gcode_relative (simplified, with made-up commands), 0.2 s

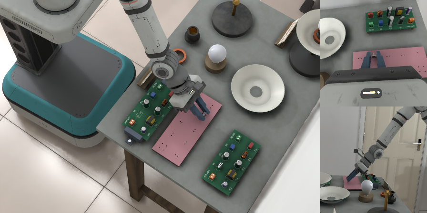R 692 -132 847, 66 -5 -75, -8 -100 0, 17. Camera 883 -785 2357, -19 37 -91, 87 50 2

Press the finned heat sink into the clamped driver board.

G91 G1 X-7.2 Y-4.3 Z34.2 A-0.7 B-0.9 C-0.5 S0.0
